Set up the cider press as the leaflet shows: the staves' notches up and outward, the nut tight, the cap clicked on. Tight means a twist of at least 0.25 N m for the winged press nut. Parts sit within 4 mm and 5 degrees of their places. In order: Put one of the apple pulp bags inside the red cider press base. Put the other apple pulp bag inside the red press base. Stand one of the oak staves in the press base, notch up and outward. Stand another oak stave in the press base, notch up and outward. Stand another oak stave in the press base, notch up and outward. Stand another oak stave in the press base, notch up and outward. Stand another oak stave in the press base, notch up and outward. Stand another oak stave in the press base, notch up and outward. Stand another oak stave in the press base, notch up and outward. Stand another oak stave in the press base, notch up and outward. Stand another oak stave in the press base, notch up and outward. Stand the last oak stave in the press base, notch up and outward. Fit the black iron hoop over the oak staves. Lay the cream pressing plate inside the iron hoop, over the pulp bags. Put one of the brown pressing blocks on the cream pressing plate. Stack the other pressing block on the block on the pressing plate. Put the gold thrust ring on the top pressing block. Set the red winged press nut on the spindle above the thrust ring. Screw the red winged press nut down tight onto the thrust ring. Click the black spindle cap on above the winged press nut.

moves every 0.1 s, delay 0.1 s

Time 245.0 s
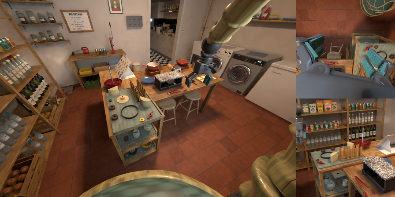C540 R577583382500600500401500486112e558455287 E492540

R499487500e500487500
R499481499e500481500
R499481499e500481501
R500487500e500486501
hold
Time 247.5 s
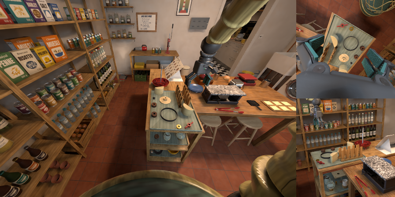C540 R576583383500600499401500486112e555455289 E492540

B500500581
B500500580
B500500578
B500500575
B500500571
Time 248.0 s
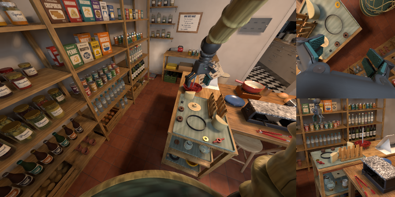C540 R576583383500600499401500486112e555455289 E492540

B500500567
B500500562
B500500555
B500500549
R501500499 B500500542
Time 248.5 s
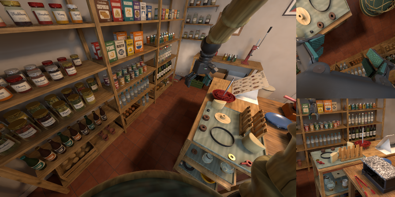C540 R576583383500600499401500486112e556455288 E492540

B500500534
B500500526
R501499499 B500500518
R501499498 B500500510
hold
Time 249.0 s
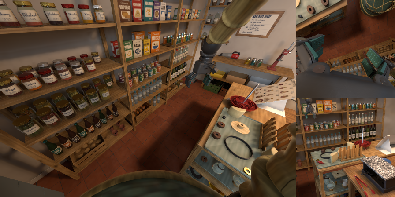C540 R577583382500600499401500486112e558455287 E492540

hold
R500500500
hold
hold
hold
B505500500
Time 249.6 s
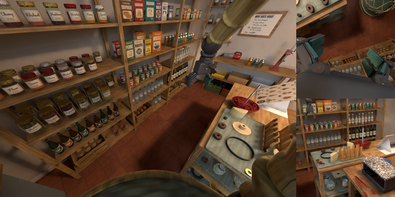C540 R577583382500600500401500486112e558455287 E492540

B513500500
B522500500
B531500501
B540500501
B547500500
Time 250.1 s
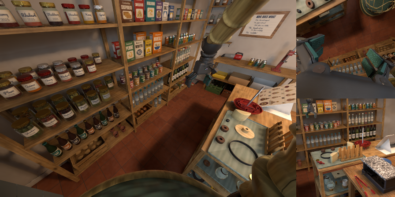C540 R577583382500600500401500486112e558455290 E492540

B554500500
B559500500
B563500500
B566500501
B567500501
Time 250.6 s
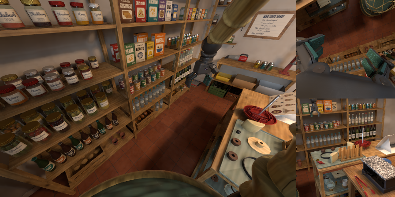C540 R577583382500600500401500486112e557455291 E492540

B567500500
B566500500
B563500501
B559500501
B553500500
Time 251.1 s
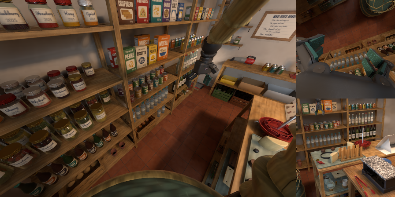C540 R577583382500600499401500486112e558455290 E492540

B547500500
B539500501
B531500500
B522500500
B513500500
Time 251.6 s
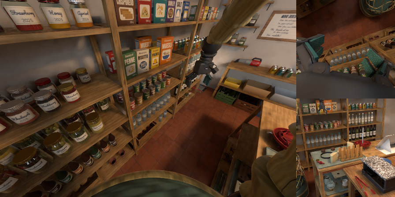C540 R577584382500600499401500486112e558455287 E492540

B506500499
B506500493
B511500483
B519500472
R501501501 B526499462
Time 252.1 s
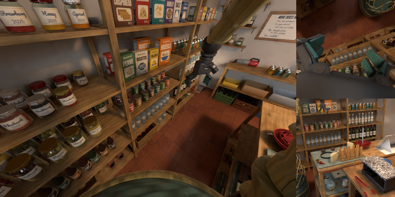C540 R577583382500600500401500486112e559455288 E492540

R501501501 B533499453
R502500499 B539498447
B544497439
B549497433
B552497430
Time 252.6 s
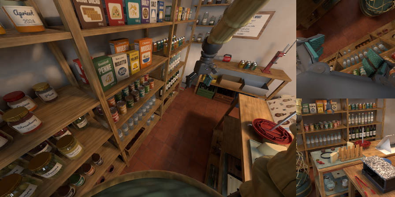C540 R577583382500600500401500486112e560455288 E492540

B556496424
B557496422
R501500500 B557496423
B557496423
B556496424
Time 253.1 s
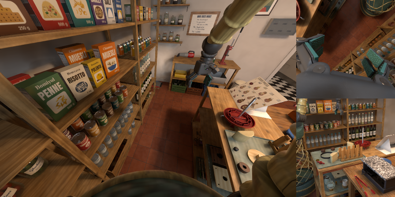C540 R578583382500600500401500486112e560455288 E492540

B553496428
B550496432
B546497438
B542497445
B536498452
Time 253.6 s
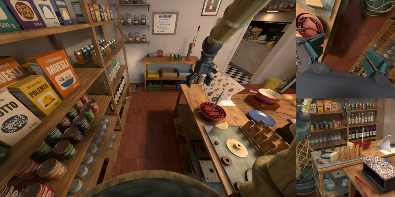C540 R577583382499600500401499486112e560455287 E492540

B529498462
R498499499 B522499470
B515499480
B507499489
R498499499 B504499496
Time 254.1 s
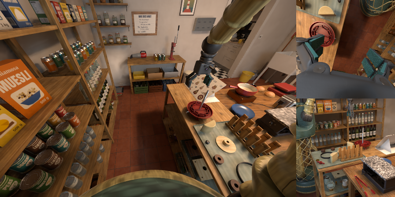C540 R577584382500600499401499486112e558455287 E492540

B508499499
B514499499
B521499500
B529499502
B537499504
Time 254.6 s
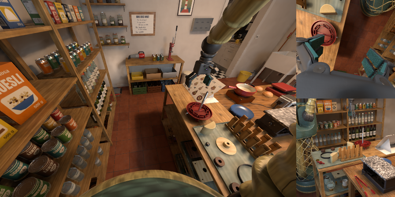C540 R577583382500600500401500486112e558455289 E492540

B543500505
B548500505
B554500503
B559500503
B563500503
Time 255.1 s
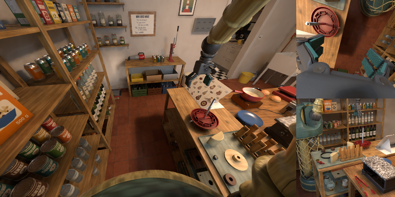C540 R577583382500600500401500486112e557455291 E492540

B566501503
B568501503
B569501501
B569501501
B570501500
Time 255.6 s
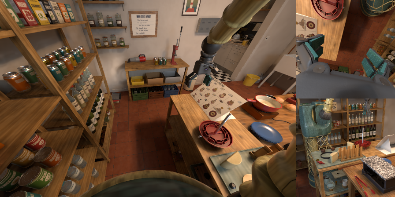C540 R577583382500600500401500486112e557455291 E492540

B569501499
B566500498
B563500498
B559500499
B555500499
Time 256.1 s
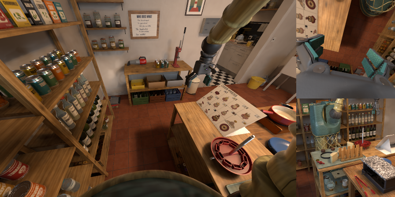C540 R577583382500600499401500486112e558455290 E492540

B550500499
B545500499
B538500500
B531501500
B524500499
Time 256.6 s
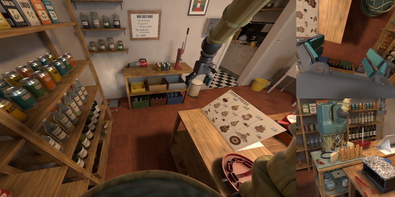C540 R577584382500600499401500486112e558455288 E492540

B517500497
B510500499
B503500499
B500500494
B499500487
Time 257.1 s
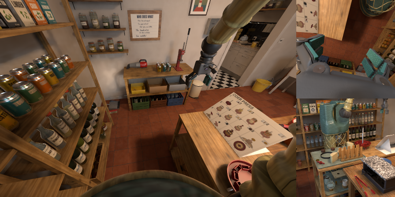C540 R577584382500600499401500486112e558455286 E492540

B499500480
B500500474
R501500499 B500500468
B499500461
R501499499 B500500455
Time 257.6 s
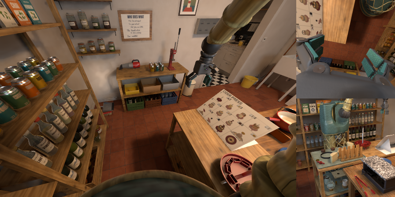C540 R577584382500600499401500486112e559455285 E492540

B500500449
B500500444
B500500439
R500499499 B500500435
B500500431
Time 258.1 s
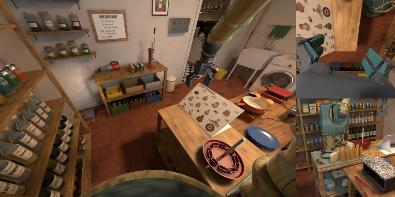C540 R577583382500600499401500486112e560455285 E492540

B500500427
B500500424
B500500422
R500499499 B499500420
B499500418
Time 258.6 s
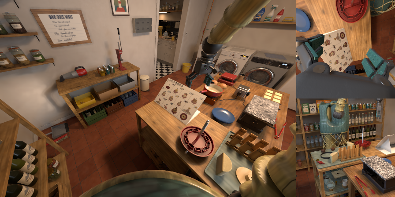C540 R577583382500600499401500486112e561455285 E492540

B500500417
B500500417
B500500417
B500500417
B500500418
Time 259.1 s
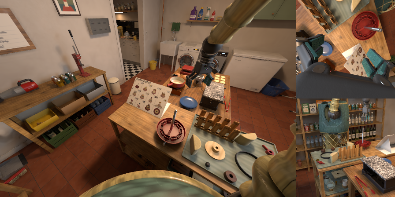C540 R578583382500600499401500486112e561455285 E492540

B500500421
B500500423
B500500426
B500500429
B500500433
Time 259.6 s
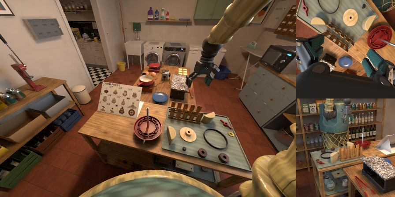C540 R578583382500600500401499486112e560455285 E492540

R499500500 B500500438
B500500443
R498500500 B500500448
B500500453
B500500459
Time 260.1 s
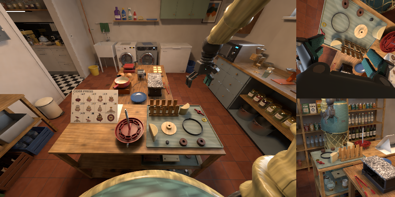C540 R577583382499600500401499486112e560455286 E492540

B500500465
B500500472
B499500478
R498499501 B499500485
R498499500 B500500492
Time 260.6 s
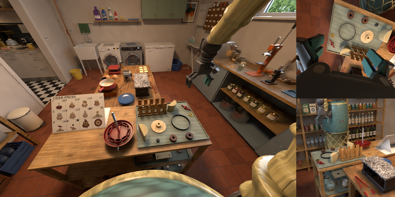C540 R577583382500600500401499486112e559455286 E492540

hold
hold
hold
hold
R500493500
